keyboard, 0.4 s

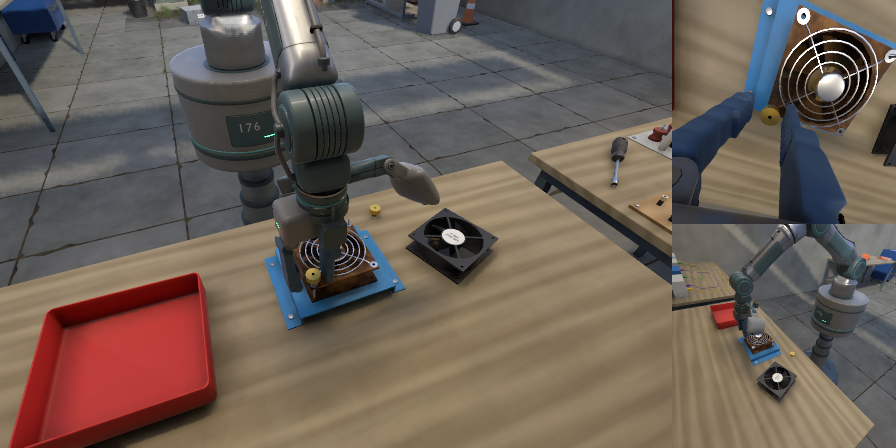R -17 422 341, -1 100 0, 91 0 42, 38. Camera 503, 0 68 73, 100 -1 0

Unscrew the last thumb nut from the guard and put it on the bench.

> a2 f1 s13 e51
